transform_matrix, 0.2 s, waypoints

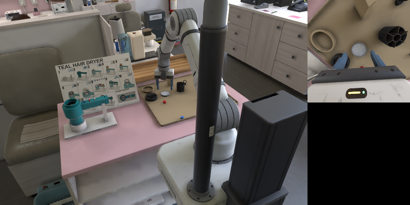R 661 -61 54, -1 1 -100, -52 -85 0, 72. Base. Camera -456 427 771, 78 -28 -56, -38 -92 -6
matrix: 0.853 -0.521 -0.008 0.661 -0.521 -0.853 0.006 -0.061 -0.010 -0.001 -1.000 0.054; gripper: 0.072
base: 0.000 0.000 0.000

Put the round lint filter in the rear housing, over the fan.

matrix: 0.852 -0.523 -0.006 0.661 -0.523 -0.852 0.003 -0.062 -0.007 0.001 -1.000 0.049
